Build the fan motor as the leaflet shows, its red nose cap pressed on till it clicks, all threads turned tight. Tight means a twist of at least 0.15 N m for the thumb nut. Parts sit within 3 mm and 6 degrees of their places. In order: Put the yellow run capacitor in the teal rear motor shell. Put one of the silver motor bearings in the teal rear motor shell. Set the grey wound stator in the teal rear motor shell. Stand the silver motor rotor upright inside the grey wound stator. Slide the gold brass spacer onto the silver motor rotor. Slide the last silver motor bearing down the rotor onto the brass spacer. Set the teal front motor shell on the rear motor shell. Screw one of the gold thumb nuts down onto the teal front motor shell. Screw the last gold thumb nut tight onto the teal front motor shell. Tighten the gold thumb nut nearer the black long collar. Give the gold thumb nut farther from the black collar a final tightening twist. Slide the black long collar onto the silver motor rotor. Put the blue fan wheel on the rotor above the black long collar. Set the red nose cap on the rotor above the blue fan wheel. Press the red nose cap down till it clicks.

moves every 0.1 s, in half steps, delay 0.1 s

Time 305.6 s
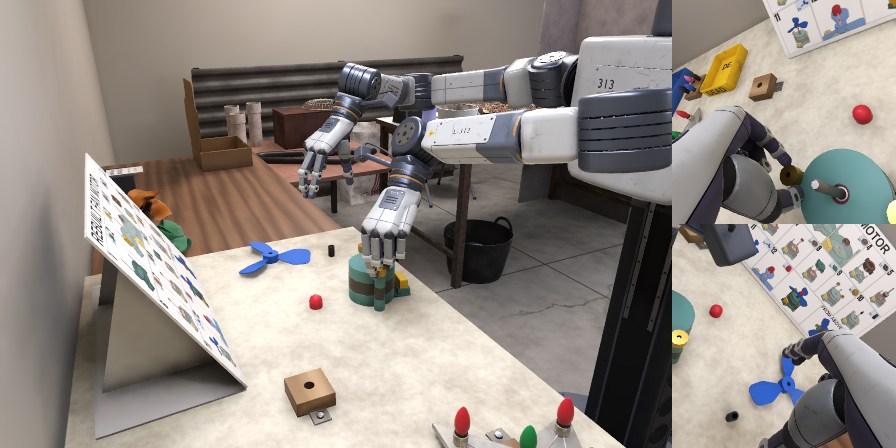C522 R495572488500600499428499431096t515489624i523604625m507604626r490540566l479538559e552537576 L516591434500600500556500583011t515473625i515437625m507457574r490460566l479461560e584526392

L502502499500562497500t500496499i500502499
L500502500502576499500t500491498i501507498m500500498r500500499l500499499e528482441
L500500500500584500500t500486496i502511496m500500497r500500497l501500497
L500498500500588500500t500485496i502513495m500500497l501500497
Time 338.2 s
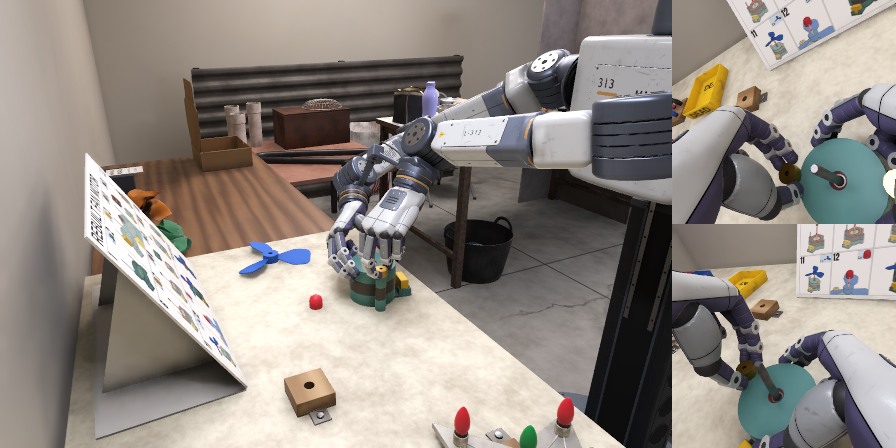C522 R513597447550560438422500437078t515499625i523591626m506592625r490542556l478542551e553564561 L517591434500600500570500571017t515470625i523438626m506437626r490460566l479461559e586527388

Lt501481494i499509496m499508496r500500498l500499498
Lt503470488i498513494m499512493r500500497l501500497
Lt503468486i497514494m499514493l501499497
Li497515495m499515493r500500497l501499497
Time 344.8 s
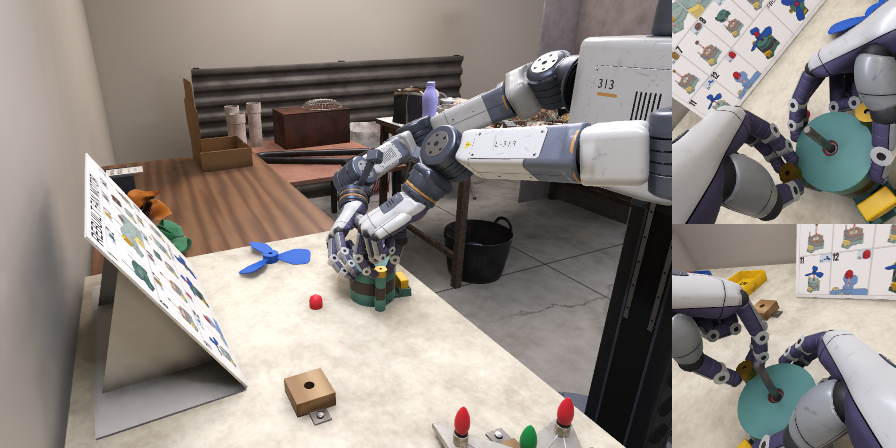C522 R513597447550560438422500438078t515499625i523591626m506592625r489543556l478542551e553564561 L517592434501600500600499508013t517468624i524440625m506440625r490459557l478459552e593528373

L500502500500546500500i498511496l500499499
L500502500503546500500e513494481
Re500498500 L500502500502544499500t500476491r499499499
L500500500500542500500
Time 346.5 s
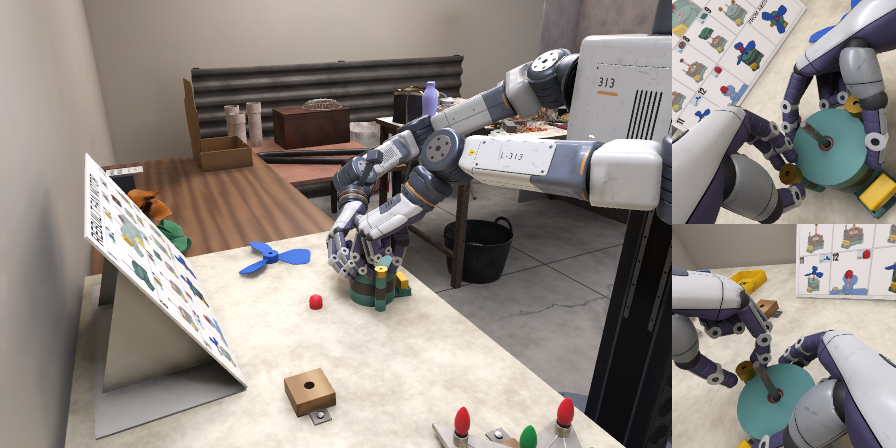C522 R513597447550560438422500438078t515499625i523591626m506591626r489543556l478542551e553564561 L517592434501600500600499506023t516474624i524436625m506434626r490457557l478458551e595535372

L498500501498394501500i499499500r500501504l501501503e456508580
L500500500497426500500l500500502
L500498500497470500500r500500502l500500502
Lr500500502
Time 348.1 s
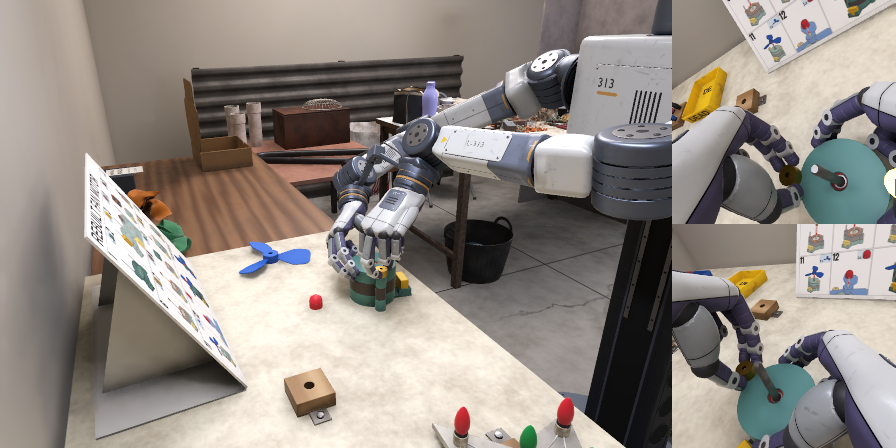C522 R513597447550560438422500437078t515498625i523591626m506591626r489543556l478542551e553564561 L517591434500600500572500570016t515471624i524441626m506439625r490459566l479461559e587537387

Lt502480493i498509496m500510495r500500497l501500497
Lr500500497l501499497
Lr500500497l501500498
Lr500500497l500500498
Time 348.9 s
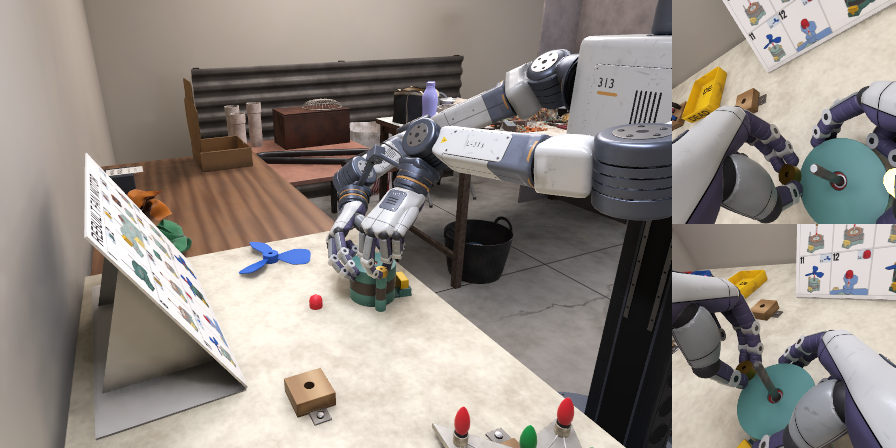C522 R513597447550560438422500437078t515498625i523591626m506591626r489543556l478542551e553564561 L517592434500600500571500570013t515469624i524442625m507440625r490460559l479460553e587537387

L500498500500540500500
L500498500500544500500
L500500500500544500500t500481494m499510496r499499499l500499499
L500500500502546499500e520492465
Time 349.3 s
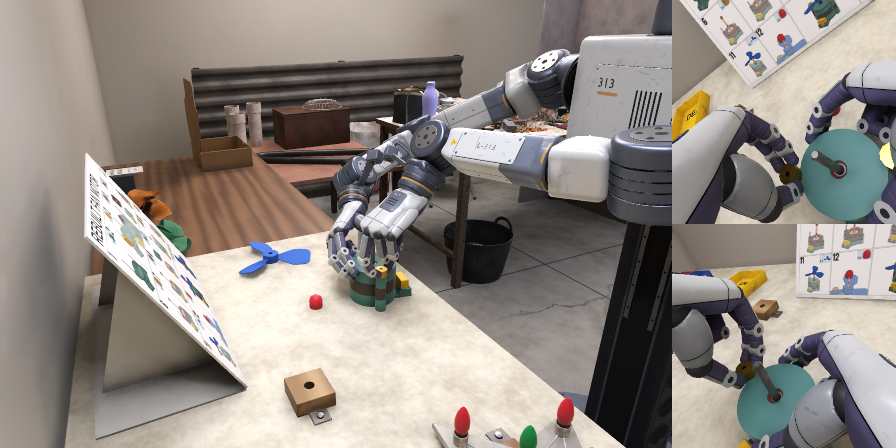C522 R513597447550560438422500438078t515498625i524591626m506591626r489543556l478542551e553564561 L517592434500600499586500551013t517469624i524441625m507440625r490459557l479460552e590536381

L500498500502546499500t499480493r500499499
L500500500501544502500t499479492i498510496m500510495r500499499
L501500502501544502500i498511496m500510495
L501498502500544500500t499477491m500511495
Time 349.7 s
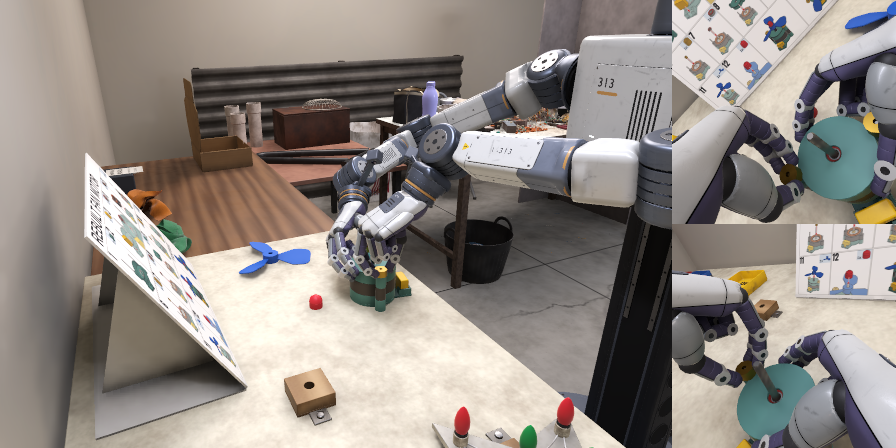C522 R513597447550560438422500438078t515498625i524591626m506591626r489543556l478542551e553564561 L517592434500600499598500520013t517469624i523441625m506441625r490458556l478459551e594535374

L500500500502546499500t499474490i498513495m499513494
L500500500502546499500t499473489e514492480
L500500500500544500500i498514495
L500500500500544500500
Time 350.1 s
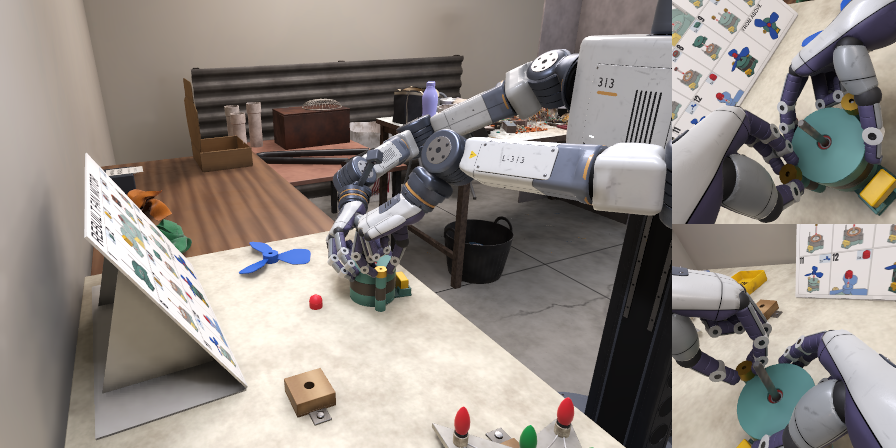C522 R513597447549560438422500438078t515498625i524591626m506591626r489543556l478542551e553564561 L517592434501600500599499487012t517468624i524441625m505441625r490457556l478459551e597535369

L500498500500538500500
Rt503522501m500489499 L500498500500522500500t496474489m501513493
hold
hold
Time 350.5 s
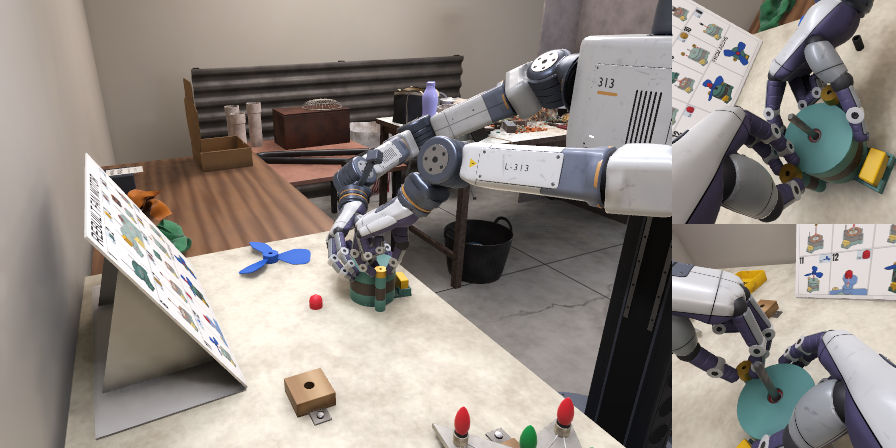C522 R513597447549560438422500438078t515498625i523591626m506591626r489543556l478542551e553564561 L517592434500600499593500463011t518468624i525442625m505441625r490457556l478459551e599534367

hold
L500498500500512500500
L500500500500524500500
L501498502502530499500t495474489i496512495
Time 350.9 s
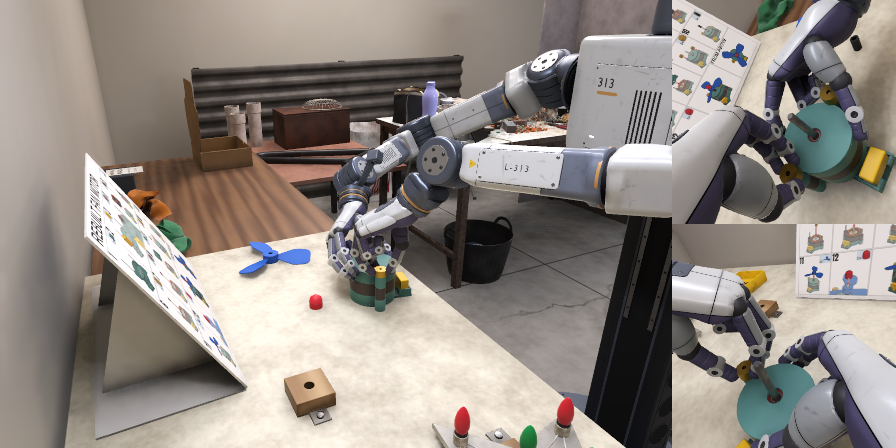C522 R513597447549560437422499438078t516498625i523591626m506591625r489543556l478542551e553564562 L517592434500600499591500459012t518468624i525442625m505441625r490457556l478459551e599535367

L501498502502528499500
L501500502500518500500
Lt494474489i498514494
Rt501523500
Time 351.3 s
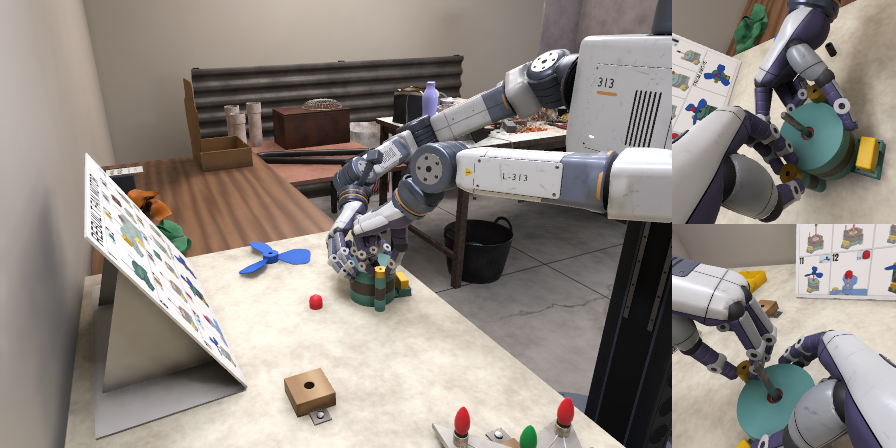C522 R513597447549560437422499438078t516498625i523591626m506591625r489543556l478542551e553564562 L517592434500600500583500444012t518468624i523440625m505441625r490457556l478459551e599536367

L500498500502500499500
Lt494474489i497512496
hold
hold
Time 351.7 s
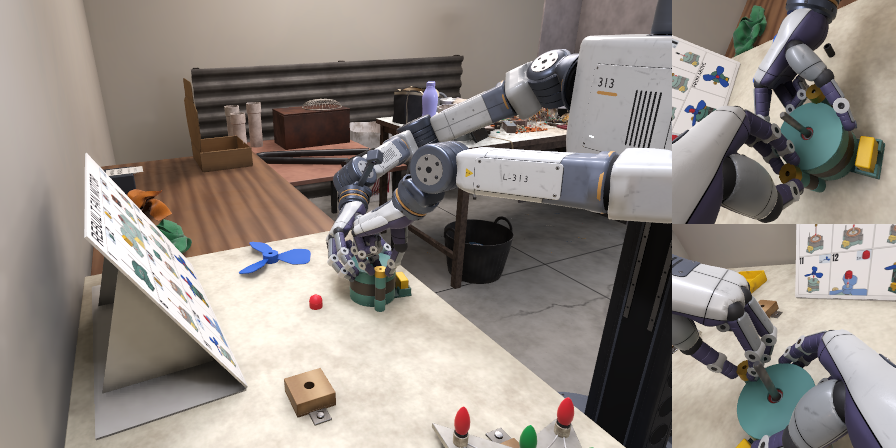C522 R513597447549560437422499438077t516499625i523591626m506591625r489543556l478542551e553564562 L517592434500600500583500444012t517468624i525442625m505441625r490457556l478459551e599536367

hold
hold
hold
hold
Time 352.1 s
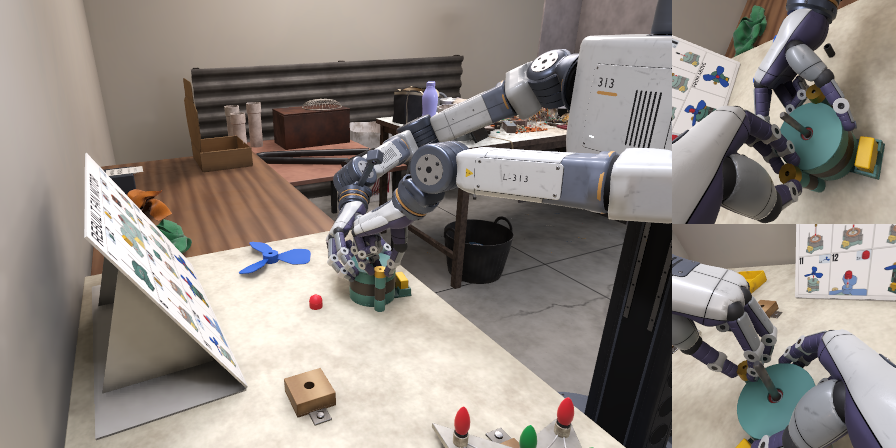C522 R513597447549560437422499438077t516499625i523591626m506591625r489543556l478542551e553564562 L517591434500600500583500444012t515468623i525442625m505440625r490457556l478459551e599536367

L500498500500498500500t498487496i498506498m500508497
L500498500500488500500t501500500i500499500m500501500
L500500500499460498500t501502500i500498500m500498500e498510504
L500500500499432498500t500503500i500496500m500496500
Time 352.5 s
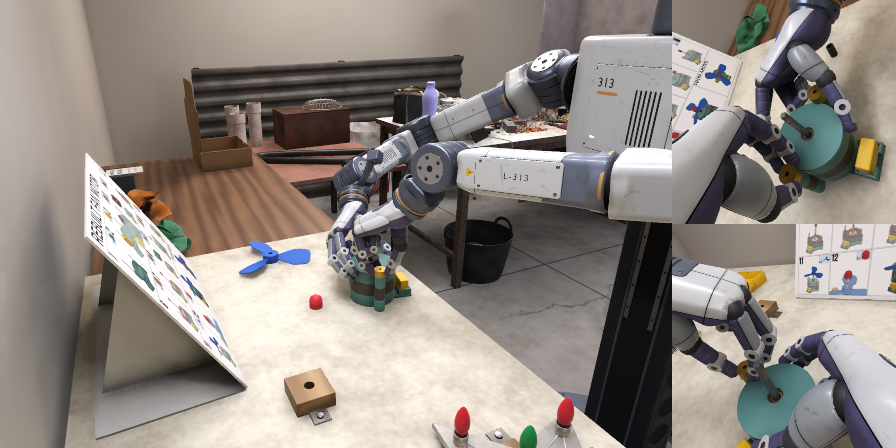C522 R513597447549560437422499438077t516499625i523591626m506591625r489543556l478542551e553564562 L517591434500600500587500450015t515470624i525440625m505439625r490457556l478459551e599536367

Rt500522501 L500500500500416500500t500506500i500491500m500493500r500501502l500501501
L500498500498412501500t500506500i499491500m501493500r500502506l501502505
L500500503498410501500t500503500i499495500m501496500r500502506l500501504
L500500503500410500500r500501502l500501503e463506555
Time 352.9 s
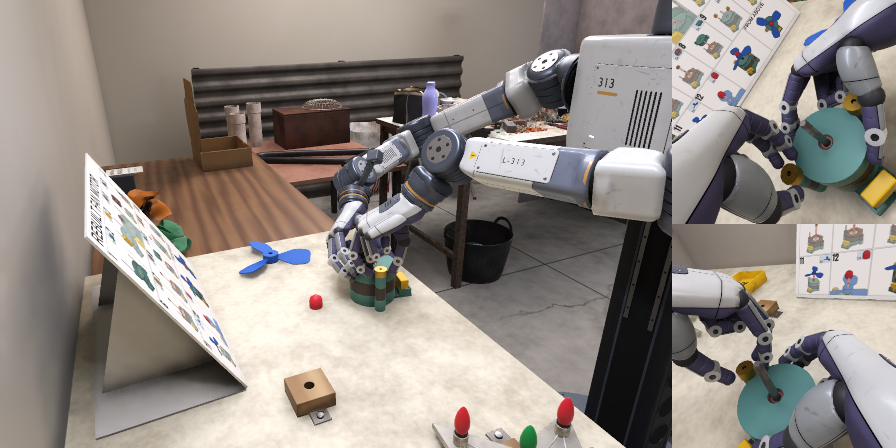C522 R513597447549560438422499438078t515498625i523591626m506591625r489543556l478542551e553564561 L517591434501600500600499500027t515475624i525433625m506432625r490459558l478460552e596538371

L500502500500410500500t500499500r500500504l500501504
L500500500499414498500r500500504l501501504e462494567
L501502502499442498500r500500504
L501500502
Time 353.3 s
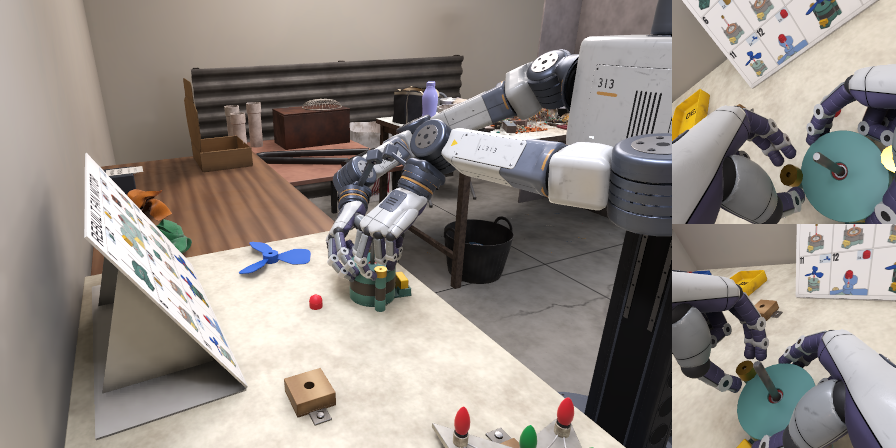C522 R513597447550560438422500438078t515498625i523591626m506591625r489543556l478542551e552564561 L517591434500600501579500561029t515475624i524431625m506431625r490460564l478461558e589539383

L503502500499496498500l500500501
hold
L500500500500500500500t500497500i500505500m500505500
L500502500
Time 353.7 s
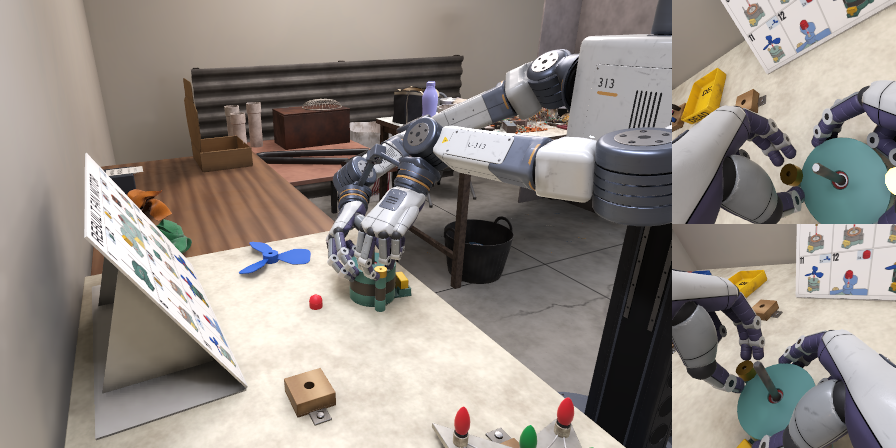C522 R513597447550560438422500438078t515499625i523591626m506591625r489543556l478542551e553564561 L517591434500600500572500569029t515475624i524431625m506431625r490460566l478461559e587538386

Lt500497501i500505500m500505500
Lt500497501i500505500m500505500
Lt500496500i500505500m500505500
Lt500494500i500505500m500505500
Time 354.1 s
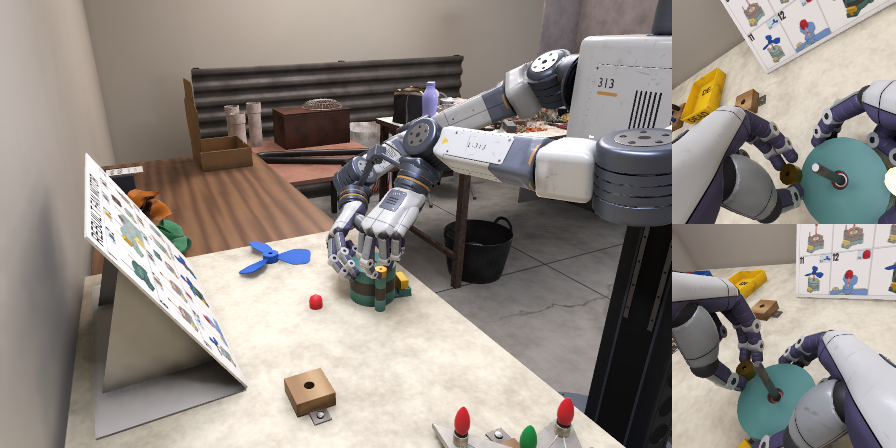C522 R513597447550560438422500438078t515499625i523591626m506591625r489543556l478542551e553564561 L517591434500600500572500569019t515472625i524438625m506437625r490460566l478461560e587538386

Lt500495499i499502499m500503499
Lt502484495i498507497m499508496r500500498l501499498
Lt503473489i497512495m499513493r500500497
Lt503469486i497515494m499515492r500500497l501500497
L500500500m500515493r500500497l501500497
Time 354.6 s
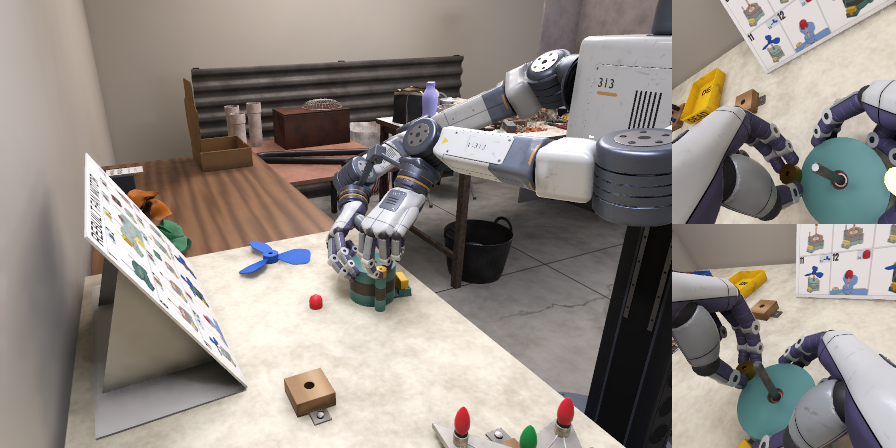C522 R513597447550560438422500438078t515499625i523591626m506591625r489543556l478542551e553564561 L517592434500600500572500569014t515469624i524440625m506440625r490460564l479461558e587538386

L500500500500508500500t502471488i498515494r500500497
L500500500500526500500r500500497l500500498
L500500500500540500500r500500497l500500498e517490464
L500500500500544500500
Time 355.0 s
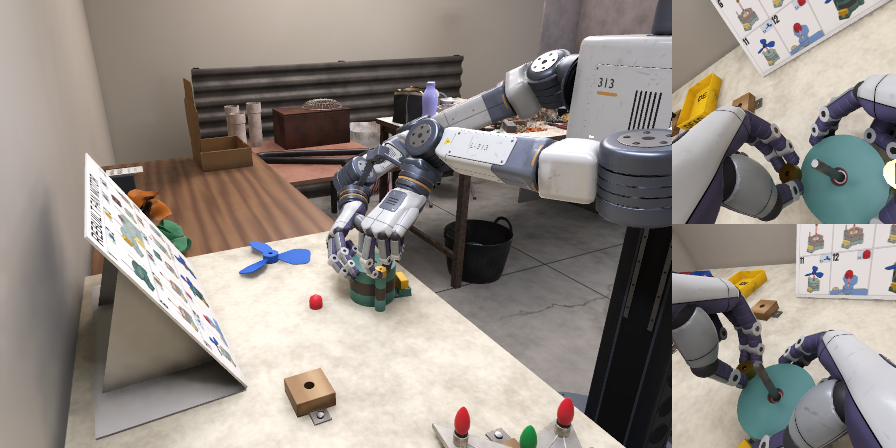C522 R513597447550560438422500438078t515499625i523591626m506591625r489543556l478542551e552564561 L517592434500600500578500563013t517468624i525441625m507440625r490460560l479461555e588538384

L498500501500546500500i496514495r500499497l500499498
L500500503502546499500
L500500503502540499500t498470487l500499498
L500500503501528502500
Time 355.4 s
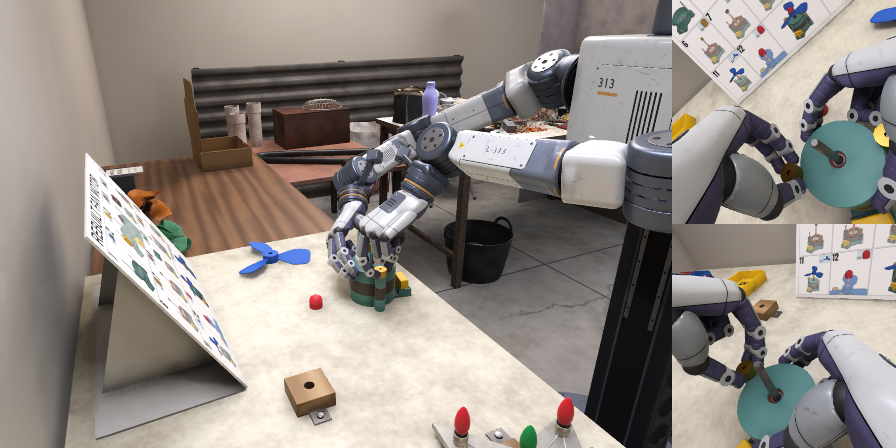C522 R513597447549560438422500438078t515498625i523591626m506591625r489543556l478542551e553564561 L517592434501600499594500534012t520468624i524440625m507441625r490459557l479460552e592537377

L500500503501520502500t495471487i497517493r499499499l500499499
L500500503500516500500
L500500503500516500500e505490490
L500500503500516500500t494471488r500498499
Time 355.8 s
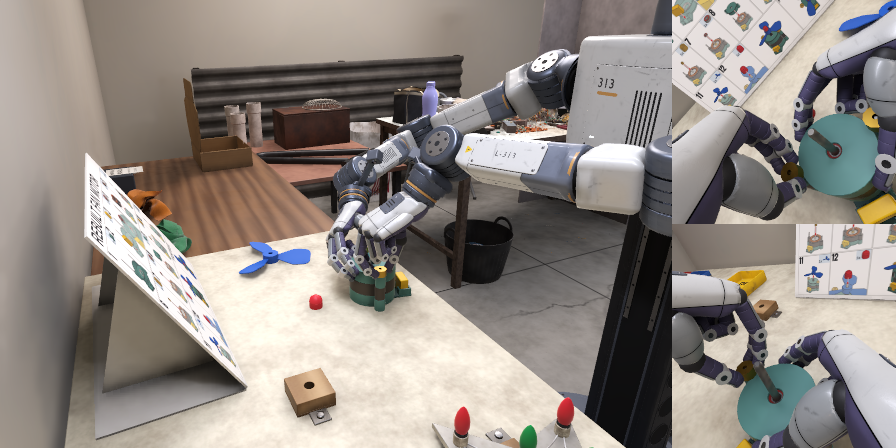C522 R513597447549560437422500438078t515498625i523591626m506591625r489543556l478542551e553564562 L517592434500600499598500518012t520468624i524440625m506441625r490458556l478459551e594537373

L500500503502514499500
L500500503502514499500
L501500502500516500500t493471488i498516494m499512494
L501500502500516500500
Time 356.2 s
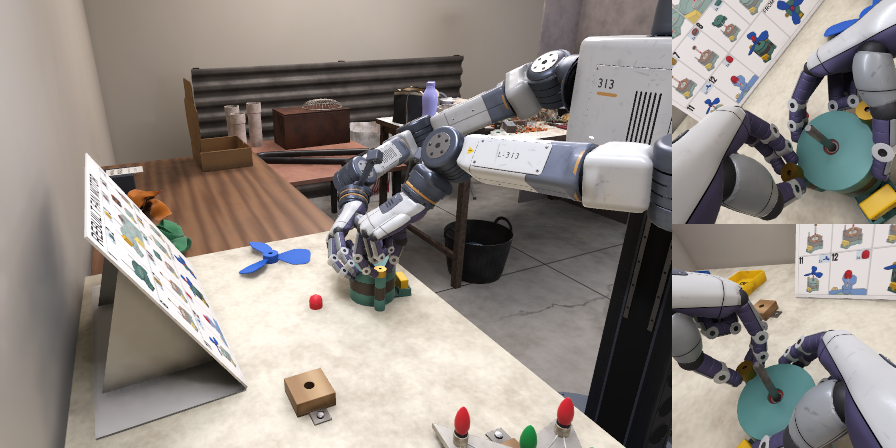C522 R513597447549560437422500438078t515498625i523591626m506591625r489543556l478542551e553564562 L517592434500600500600500507012t519468624i523440625m506441625r490457555l478459551e595536372

L501500502502516499500
L500500500502516499500
L500500500500520500500t494471487i496515494m500513493
L500500500500532500500
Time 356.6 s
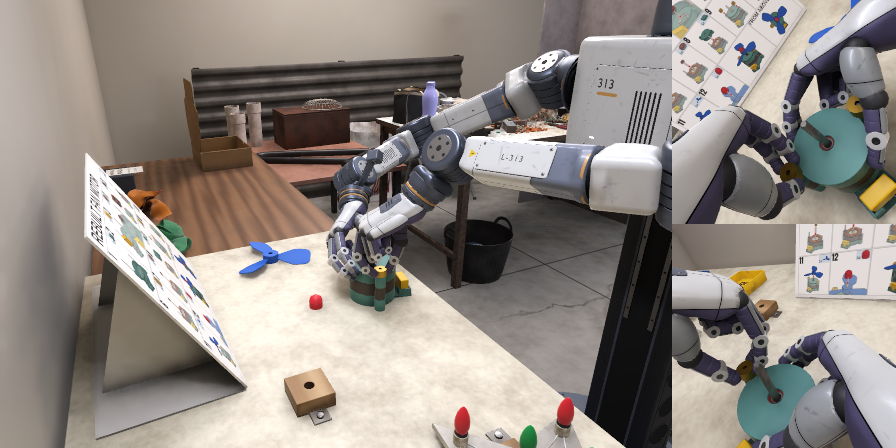C522 R513597447549560437422500438078t515498625i523591626m506591625r489543556l478542551e553564562 L517592434500600500600500496011t518467624i525441625m505441625r490457555l478459551e596536370

L500500500500536500500
Rt502522501 L500500500500528500500t493472487
L500500500502520499500
L500500500502516499500
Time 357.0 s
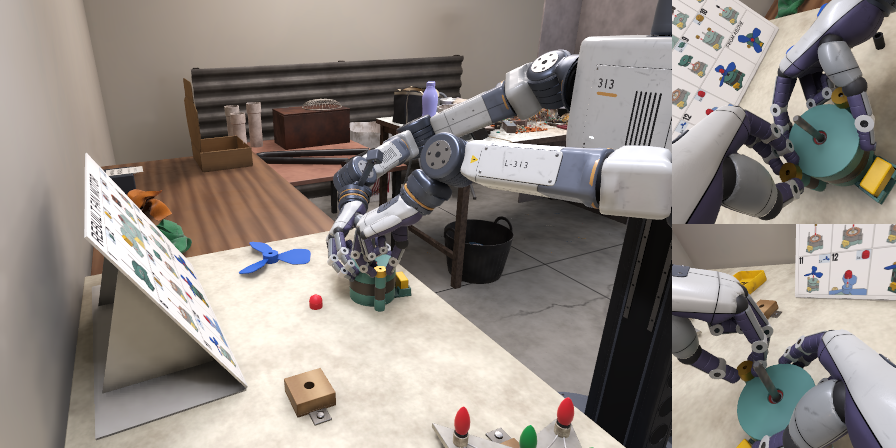C522 R513597447549560437422500438078t515498625i523591626m506591625r489543556l478542551e553564562 L517592434500600499597500475011t517467624i525440625m505441625r490457555l478459551e598536368

L500500500500516500500
L500500500500516500500
L500500500500512500500
L500500500500508500500
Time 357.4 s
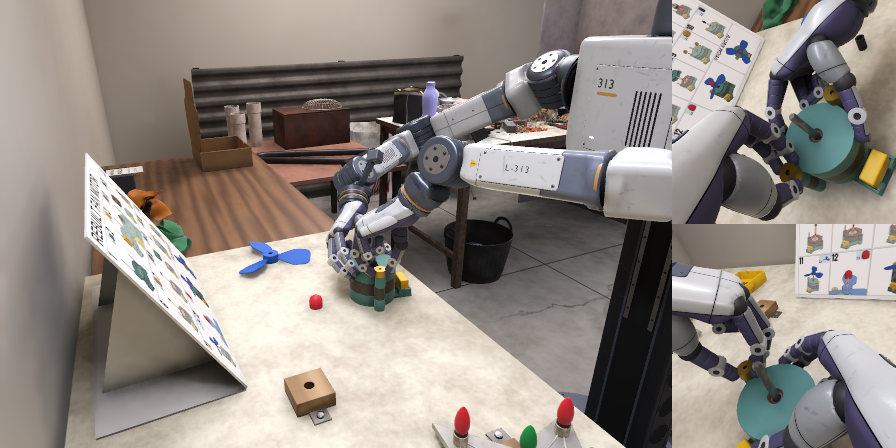C522 R513597447549560437422499438078t515498625i523591626m506591625r489543556l478542551e553564562 L517592434500600500593500464011t516467624i525440625m504441625r490457555l478459551e599536367

hold
Lt493472488m501514493
hold
hold
